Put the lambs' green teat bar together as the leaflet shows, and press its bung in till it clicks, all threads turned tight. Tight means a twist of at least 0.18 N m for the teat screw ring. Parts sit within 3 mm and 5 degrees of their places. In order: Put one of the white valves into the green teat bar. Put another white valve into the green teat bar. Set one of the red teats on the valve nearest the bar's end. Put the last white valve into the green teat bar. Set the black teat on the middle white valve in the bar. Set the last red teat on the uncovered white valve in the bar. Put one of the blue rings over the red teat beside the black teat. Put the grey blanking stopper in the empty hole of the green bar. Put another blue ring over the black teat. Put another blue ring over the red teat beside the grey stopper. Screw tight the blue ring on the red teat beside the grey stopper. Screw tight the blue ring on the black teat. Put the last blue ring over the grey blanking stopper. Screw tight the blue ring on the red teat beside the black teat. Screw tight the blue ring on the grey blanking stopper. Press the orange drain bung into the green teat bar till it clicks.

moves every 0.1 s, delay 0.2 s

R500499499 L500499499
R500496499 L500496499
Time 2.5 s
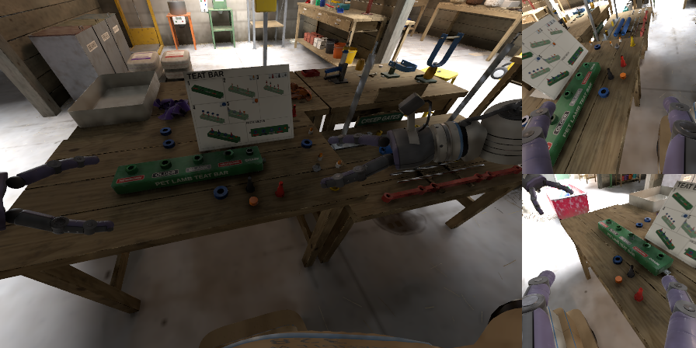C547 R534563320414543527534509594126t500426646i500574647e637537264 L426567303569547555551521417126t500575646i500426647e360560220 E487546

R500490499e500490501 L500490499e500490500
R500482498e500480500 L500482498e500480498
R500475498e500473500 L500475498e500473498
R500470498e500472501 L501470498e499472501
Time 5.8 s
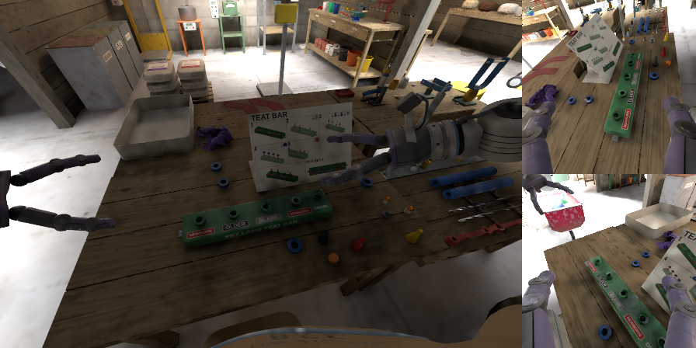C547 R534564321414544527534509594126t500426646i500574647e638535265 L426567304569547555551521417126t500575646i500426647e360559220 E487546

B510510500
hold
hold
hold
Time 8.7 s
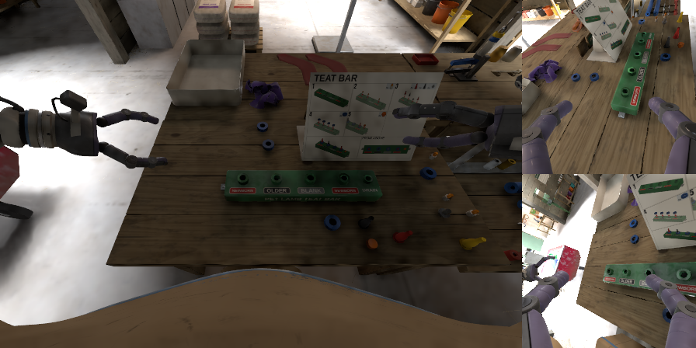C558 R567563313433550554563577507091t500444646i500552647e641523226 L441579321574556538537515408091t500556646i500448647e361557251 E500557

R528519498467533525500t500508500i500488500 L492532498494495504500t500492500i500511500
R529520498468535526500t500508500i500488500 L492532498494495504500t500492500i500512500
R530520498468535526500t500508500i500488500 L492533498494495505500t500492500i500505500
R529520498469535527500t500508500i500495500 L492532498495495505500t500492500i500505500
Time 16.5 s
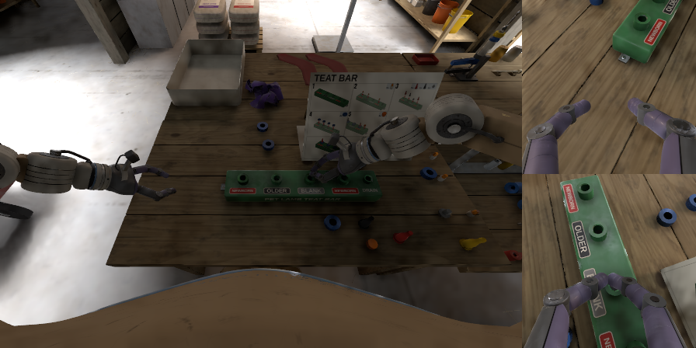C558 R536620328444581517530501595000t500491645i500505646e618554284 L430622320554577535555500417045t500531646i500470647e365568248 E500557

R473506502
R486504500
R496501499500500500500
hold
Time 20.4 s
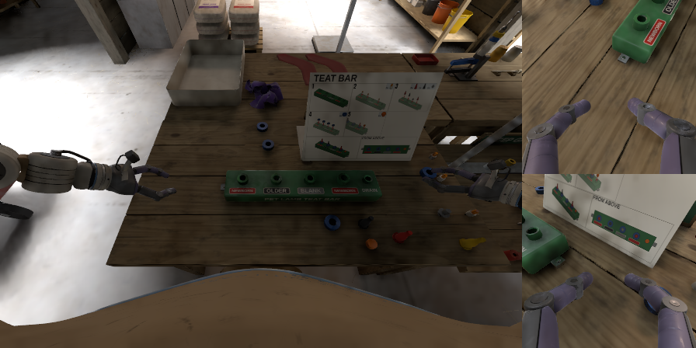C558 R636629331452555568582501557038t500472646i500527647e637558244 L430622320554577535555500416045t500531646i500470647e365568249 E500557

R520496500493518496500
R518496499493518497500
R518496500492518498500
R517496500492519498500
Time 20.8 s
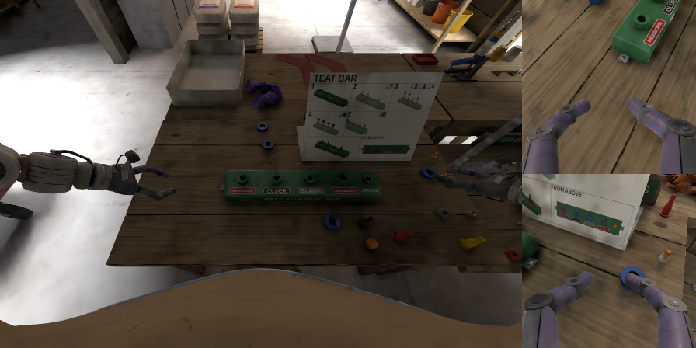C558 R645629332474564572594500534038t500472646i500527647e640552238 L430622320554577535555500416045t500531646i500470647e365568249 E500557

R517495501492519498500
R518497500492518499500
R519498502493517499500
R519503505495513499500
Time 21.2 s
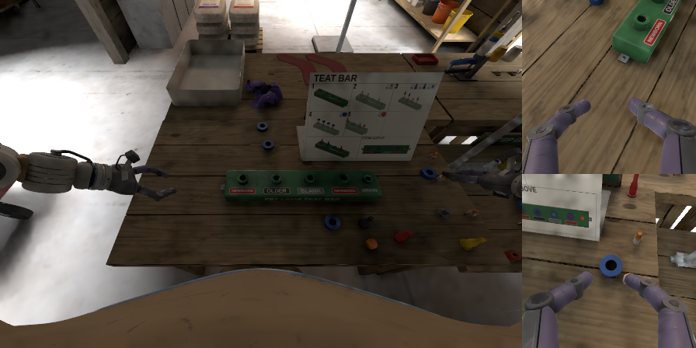C558 R653628332494572569600500509038t500472646i500527647e640548238 L430622320554577535555500416045t500531646i500470647e365568249 E500557

R516507507497508500500
R509506505499503500500
hold
hold
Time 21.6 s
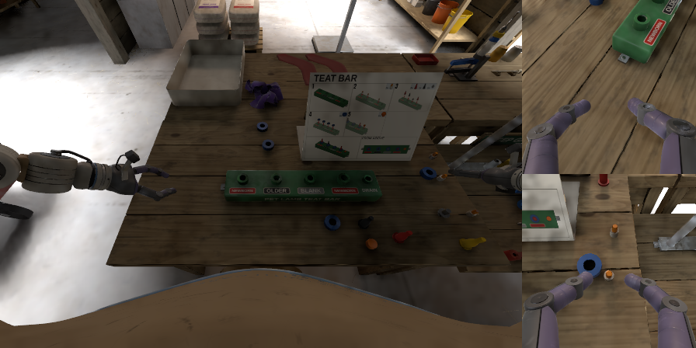C558 R661630334504577564600501493038t500472646i500527647e639553241 L430622320554577535555500416045t500531646i500470647e365568249 E500557

hold
hold
hold
R497498499
hold
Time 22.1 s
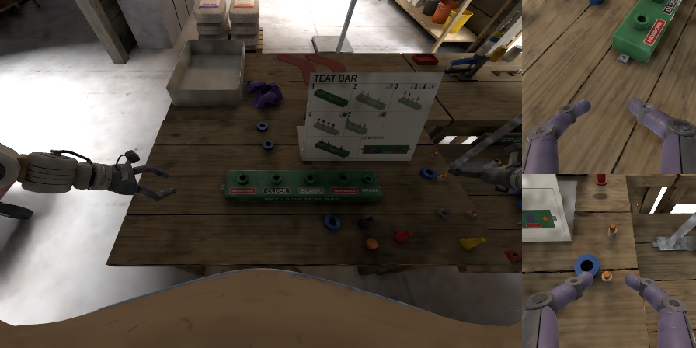C558 R661630335505577564600500493038t500472646i500527647e639554242 L430622320554577535555500416045t500531646i500470647e365568249 E500557

hold
hold
R499506502t500505500i500495500
R500515505
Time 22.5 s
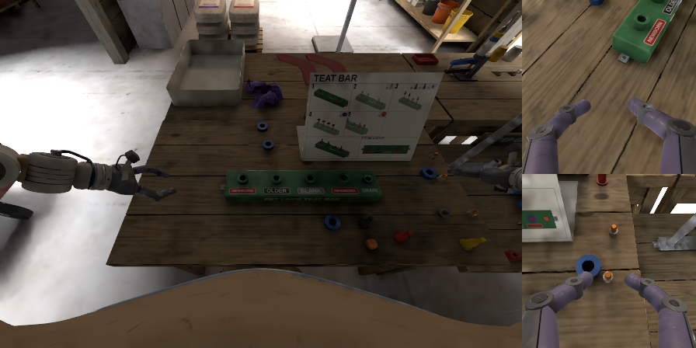C558 R660630335505577564600500493038t500472646i500527647e639554241 L430622320554577535555500416045t500531646i500470647e365568249 E500557

R499522508t500505500i500494500
R499522508t500505500i500494500
R498520506t500505500i500494500
R499514503t500505500i500494500
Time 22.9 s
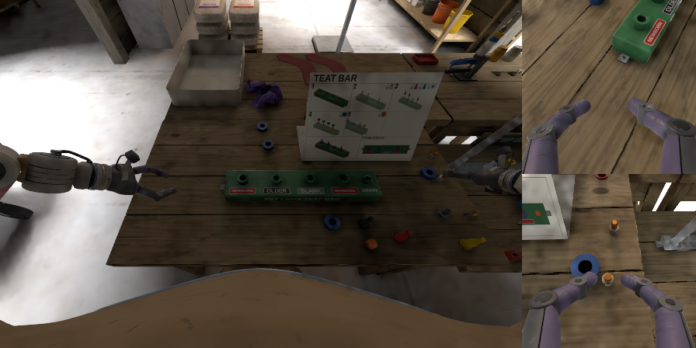C558 R661637337504577564600500493027t500478646i500521647e636560245 L430622320554577535555500416045t500531646i500470647e365568249 E500557

R499507501t500505500i500494500
Rt500505500i500494500
Rt500505500i500494500
Rt500505500i500494500
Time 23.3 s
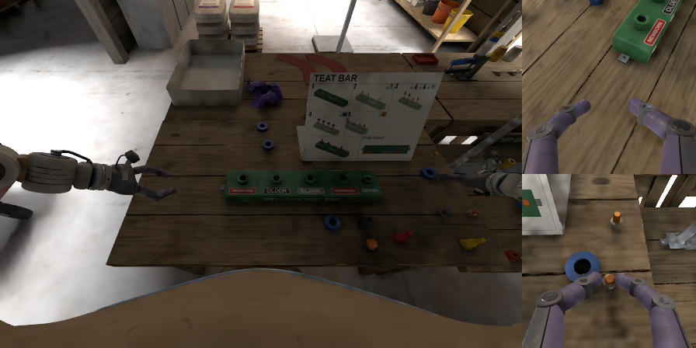C558 R660643339504577564600500493013t500484646i500514647e633565249 L430622320554577535555500416045t500531646i500470647e365568249 E500557

Rt500502499i500496498
Rt500503498i500494497
R500495499
R500490499
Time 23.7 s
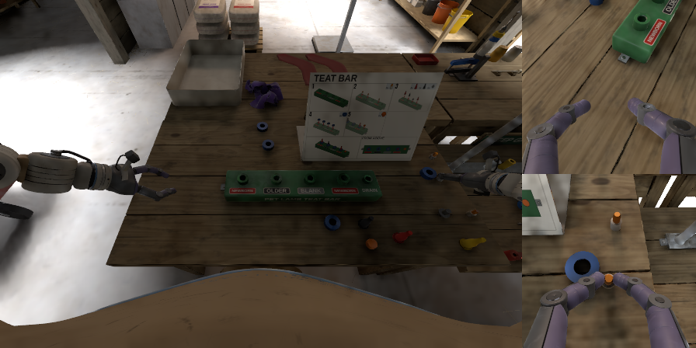C558 R660643339505577564600500493009t500486647i500512647e633565249 L430622320554577535555500416045t500531646i500470647e365568249 E500557

R499483499
R499478499e507485495
R499476498
R499475499
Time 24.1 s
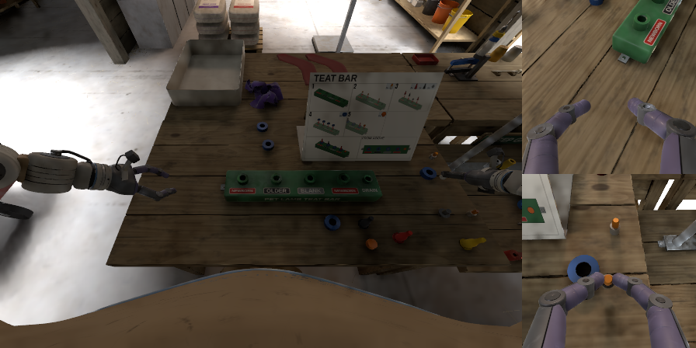C558 R660639339505577564600500493008t500486646i500511647e634563248 L430622320554577535555500416045t500531646i500470647e365568249 E500557

R499484499
R499492499
hold
hold
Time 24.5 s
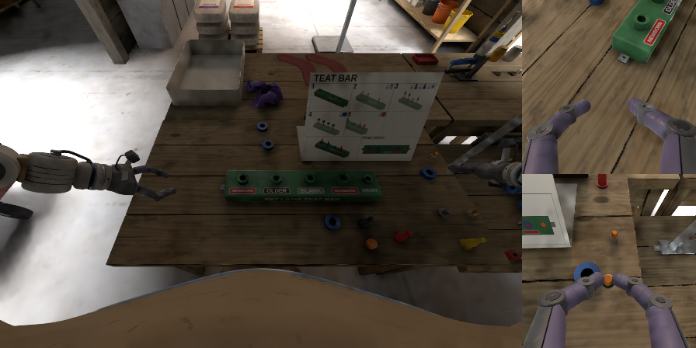C558 R661631339505577564600500493008t500486646i500511647e637557246 L430622320554577535555500416045t500531646i500470647e365568249 E500557

R487496497500497500500
R474494496500493500500
R460492495500489500500
R452490495500487500500
R447489495500486500500
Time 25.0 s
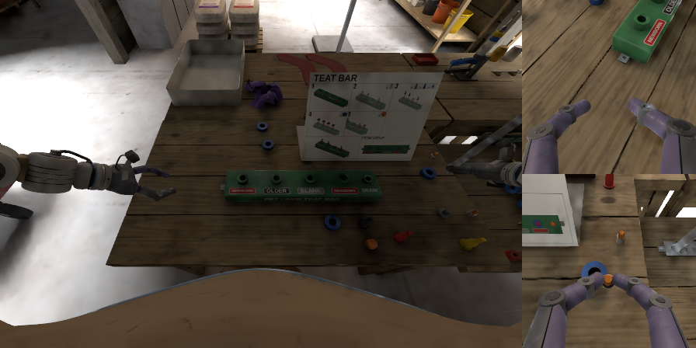C558 R656630338502577564600500497008t500486646i500511647e638556244 L430622320554577535555500416045t500531646i500470647e365568249 E500557

R447489495500486501500
R445490494500486501500
R447490494500486501500
R447490494501485501500
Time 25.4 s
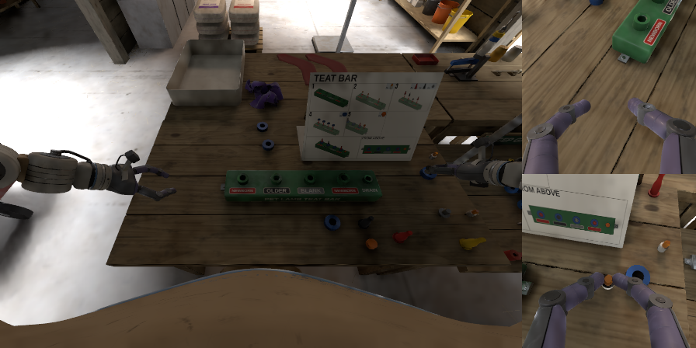C558 R635627337490577563599500516008t500486646i500511647e640551241 L430622320554577535555500416045t500531646i500470647e365568249 E500557

R447490495501485500500
R447492495500486500500
R447493495500486501500
R446493495500485501500
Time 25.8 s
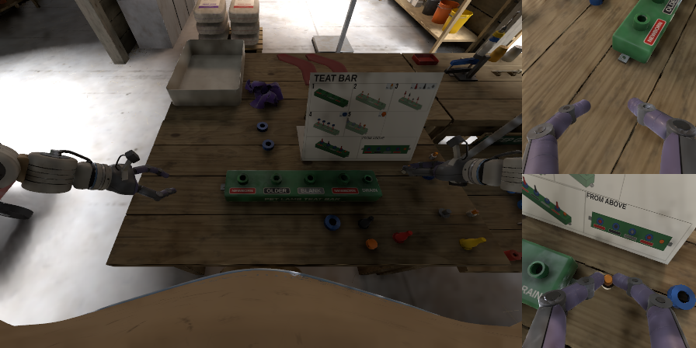C558 R613624335478576561594500535008t500486646i500511647e640551241 L430622320554577535555500416045t500531646i500470647e365568249 E500557

R445493495500485500500e492517516
R446494495500485500500
R447495495499486500500
R446496495499486501500
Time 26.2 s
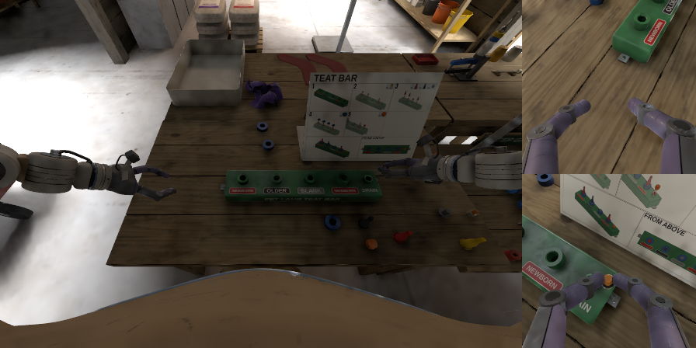C558 R591621333466576555585500553008t500486646i500511647e637558245 L430622320554577535555500416045t500531646i500470647e365568249 E500557

R446496495500486501500
R446497495500486500500
R445498495500486500500
R445498496500486500500
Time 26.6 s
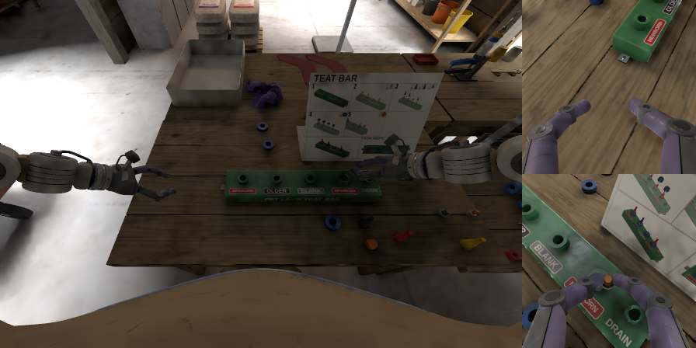C558 R569620331456576547573500568008t500486646i500511647e632566254 L430622320554577535555500416045t500531646i500470647e365568249 E500557

R446498495500486500500
R447498495500486500500
R448499496500486500500
R450500496500486501500
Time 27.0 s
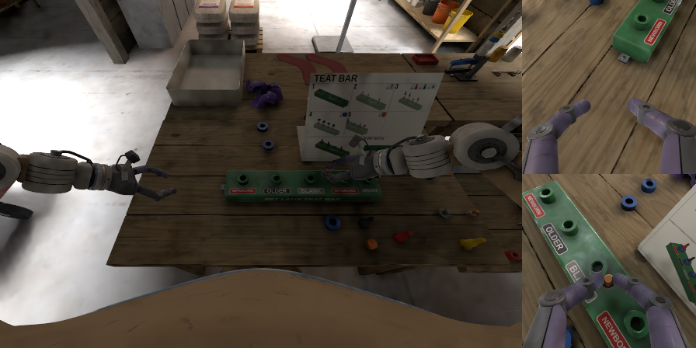C558 R546620329448577537558500581008t500486646i500511647e621574266 L430622320554577535555500416045t500531646i500470647e365568249 E500557

R451501497500486501500
R462504499500491500500
R473505501500496500500
R486504500
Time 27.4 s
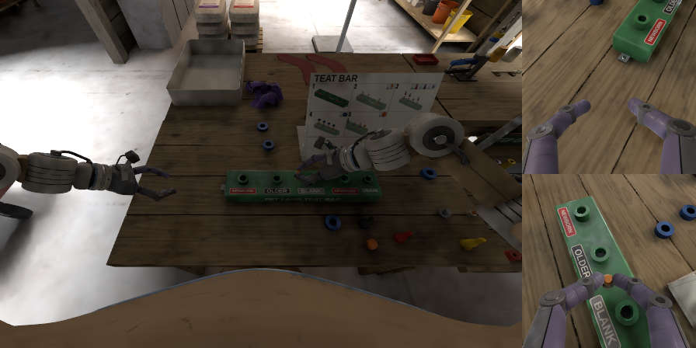C558 R525620328441576526541500591008t500486646i500511647e608578278 L430622320554577535555500417045t500531646i500470647e366568248 E500557

R496501499
hold
hold
hold
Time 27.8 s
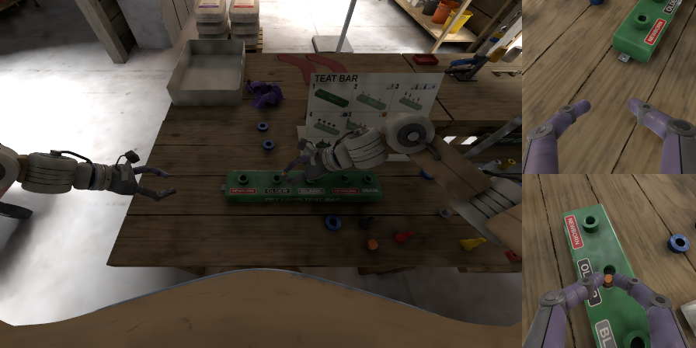C558 R518622328440577524537500593008t500486646i500511647e602579281 L431622320554576535555500416045t500531646i500470647e366568248 E500557

hold
R502499500
R503499500
hold
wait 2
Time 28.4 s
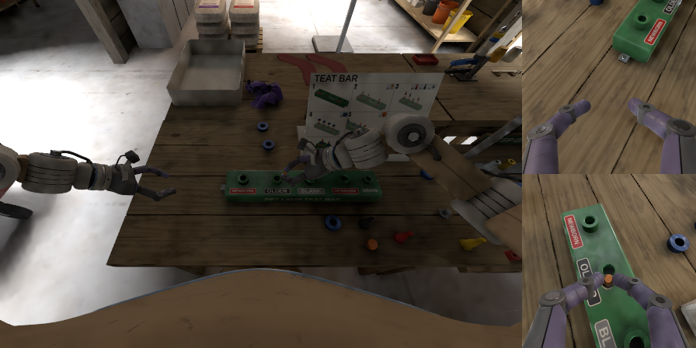C558 R518622329440576524537500593008t500486646i500511647e602579280 L430622320554576535555500416045t500531646i500470647e366568248 E500557

R494501501
R488503504
R486504505
R490503504
R494504501
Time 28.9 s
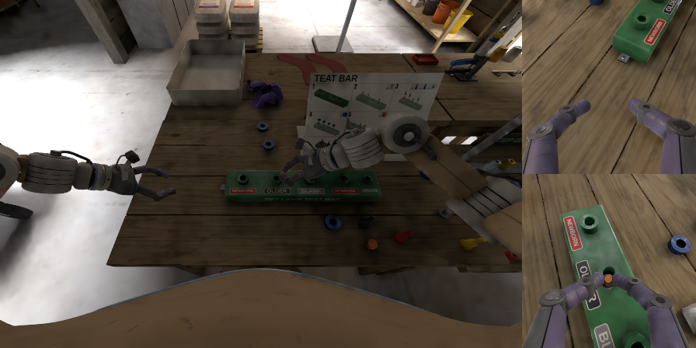C558 R516623329440576524537500593008t500486646i500511647e600580282 L430622320554576535555500416045t500531646i500470647e365568248 E500557

R498505499
R500506499
R501506499
R501507499
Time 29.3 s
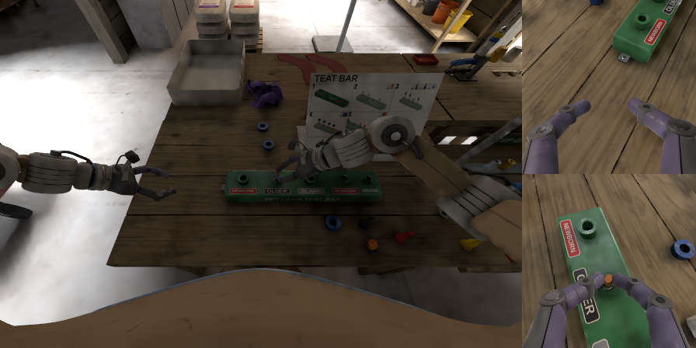C558 R513626331440576524537500593008t500486646i500511647e597581282 L431622320554576535555500416045t500531646i500470647e366568248 E500557

R501507499
R501506499
R501505499
hold
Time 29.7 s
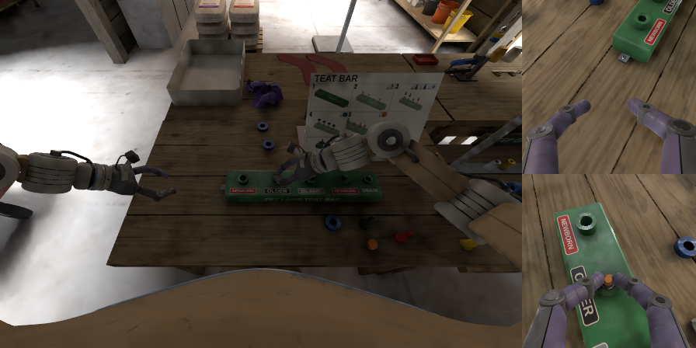C558 R513629331440576524537500593008t500486646i500511647e597582281 L430622320554576535555500416045t500531646i500470647e366568248 E500557

hold
hold
R501500499500501500500t500502499i500498499 L496498499500498500500t500502500i500498500
R501499498500502500500t500501500i500500501 L491498499500497501500
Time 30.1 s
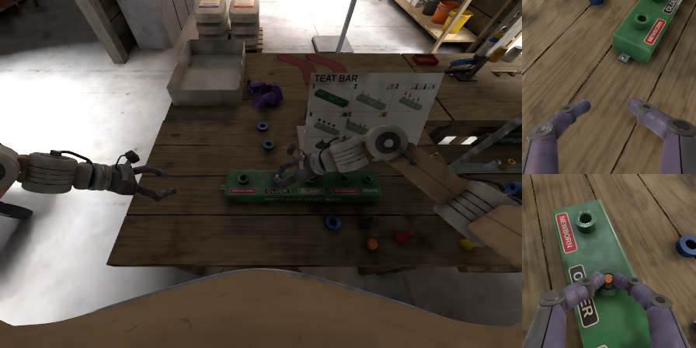C558 R513630331440576524537500593008t500487646i500511647e597583281 L430622320554576535555500416045t500531646i500470647e366568248 E500557

Rt500498500i500502500 L485498499500496501500
R503499499t500496500i500504500 L482499499500495500500
R513493499501500502500t500489500i500512500 L480499499500494500500
R525487498502499504500t500484500i500518500 L482499499501495500500
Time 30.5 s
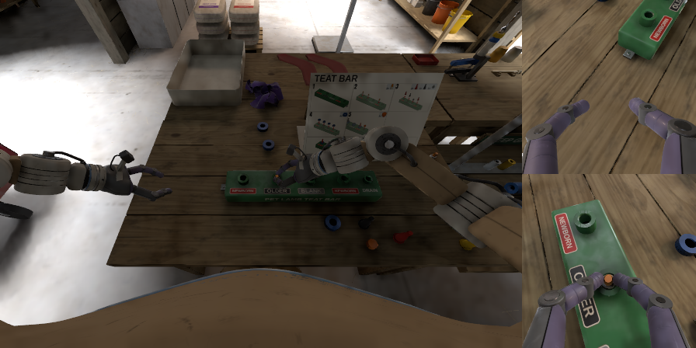C558 R513630331440576525539500592010t500485646i500512647e597583280 L426622320552577537559500419048t500533646i500468647e364566247 E500557

R540485497503501505500t500490500i500513500e537491482 L486498499501496500500
R549488495503503506500t500497500i500506500 L490498499500497500500
R554493494502504506500i500501500 L494498499
R557497495502504506500i500499500
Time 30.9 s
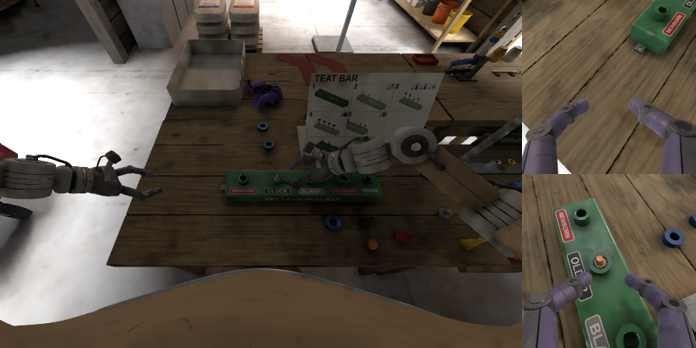C558 R524626330437573528540500592040t500471646i500528647e606581276 L419622320550576541564500423048t500533646i500468647e362562242 E500557

R556501496503503506500
R557503496503502506500
R558504496503502506500
R556504497503503506500
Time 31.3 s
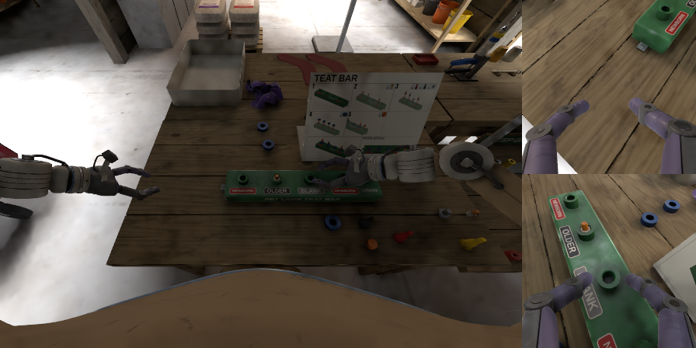C558 R547625329433566533545500590038t500472646i500527647e622577262 L417622320549577541564500424048t500533646i500468647e361561242 E500557

R556503496503503506500
R556503496503503505500
R556503495503503505500
R556504495503504505500
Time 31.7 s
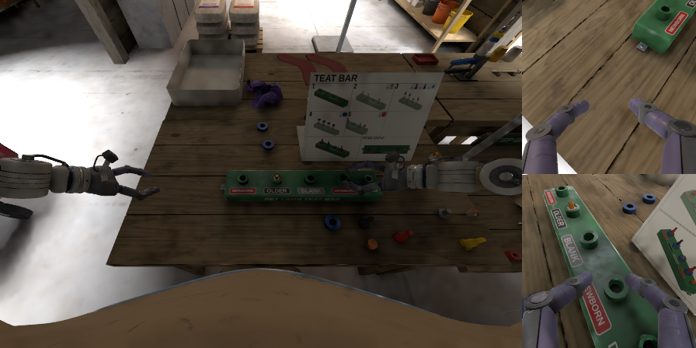C558 R570627328429559538548500588038t500472646i500527647e631570250 L417622320549577541564500424048t500533646i500468647e361561242 E500557

R556504495503504505500
R555503495503505505500
R554503493503506504500 L500499499
R555503492503507503500
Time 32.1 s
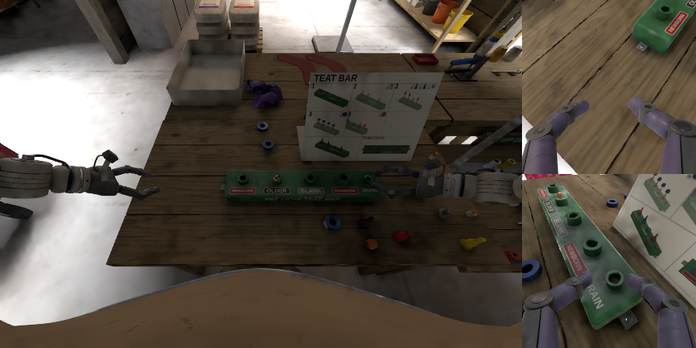C558 R592628327427552544552500585038t500472646i500527647e635565245 L417622320549577541564500424048t500533646i500468647e361561242 E500557

R554503491502509502500
R553502490501511502500
R552502488501513501500
R549501487500515500500
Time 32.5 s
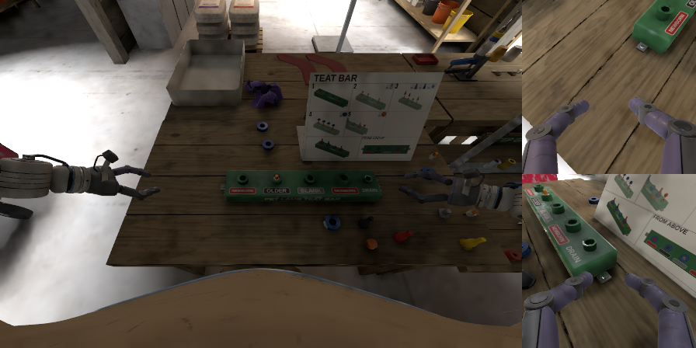C558 R615630324430547554561500579038t500472646i500527647e635563245 L417622320549577541564500424048t500533646i500468647e361561242 E500557

R543500486499516499500
R536499486498516498500
R530498486497517498500e501500466
R526498486497518497500
